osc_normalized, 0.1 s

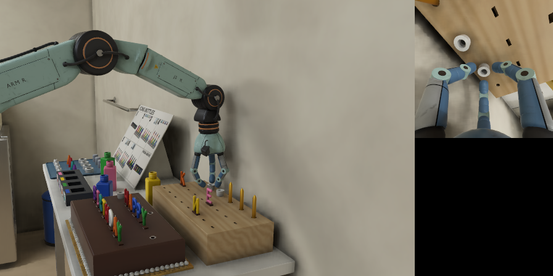R 673 100 102, 6 0 -100, -46 89 -3, 32, tips 0 -24 147, 21 12 147, -22 12 146. Base. Camera 175 -924 433, 42 89 -17, 91 -42 2

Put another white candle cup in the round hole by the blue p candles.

[-0.001, -0.001, -0.016, 0.000, 0.000, 0.000, 0.73, 0.000, 0.006, 0.000, 0.000, 0.000, 0.000, 0.000, 0.000, 0.000, 0.000, 0.000, 0.000]
